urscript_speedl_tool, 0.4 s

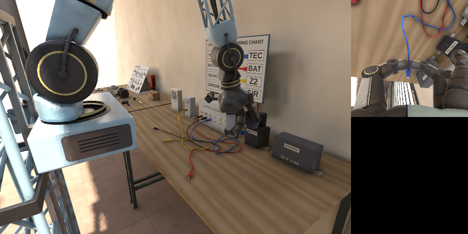R 213 305 651, 22 97 10, 57 -21 80, 0, tips 0 -14 158, 30 112 167, 0 7 160, -30 111 168. Camera 451, -2 34 94, 100 5 0

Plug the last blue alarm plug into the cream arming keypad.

speedl(in_tool([0.206, 0.101, -0.036, -0.12, 0.03, -0.54]), a=5)
rq_move(255)
set_thumb([0.000, 0.006, -0.004])
set_index([0.000, -0.010, 0.008])
set_middle([0.000, -0.008, -0.004])
set_ring([0.000, -0.008, 0.005])
